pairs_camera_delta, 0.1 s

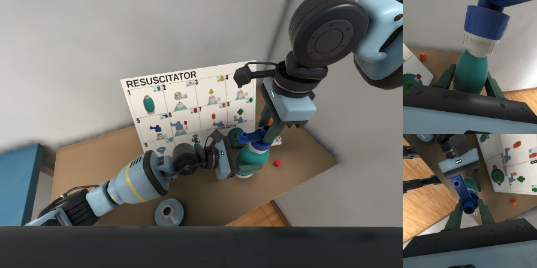R 154 -10 364, 0 60 80, -4 -80 60, 36. L 158 69 468, 98 0 21, 12 80 -59, 62. Base. Camera 542, 0 -59 -81

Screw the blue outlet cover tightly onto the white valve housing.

R: position x=+0 y=-1 z=-1 rotation rx=+0.0 ry=-0.9 rz=-1.2 grip=+7 | L: position x=+0 y=+0 z=+1 rotation rx=-0.4 ry=+0.0 rz=+0.0 grip=-3 | base forward=+0 left=+0 turn_left=+0.0
